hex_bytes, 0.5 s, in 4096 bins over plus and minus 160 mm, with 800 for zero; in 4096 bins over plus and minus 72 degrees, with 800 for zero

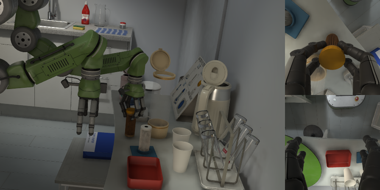R -132 466 1058, 0 100 0, -3 0 100, 126, tips 18 -74 147, 18 74 147, -18 74 147, -18 -74 147. L 9 578 1422, 0 100 0, -75 0 66, 23, tips 19 18 146, 18 -21 146, -18 -19 146, -18 18 146. Base. Camera 681, 3 32 95, 99 -10 0

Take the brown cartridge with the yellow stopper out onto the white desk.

8048027FE8008008000008008008008008008008008008008008008008007FF856800800800C838098DE8467E66CA8797E66E38617E691F86E800800800
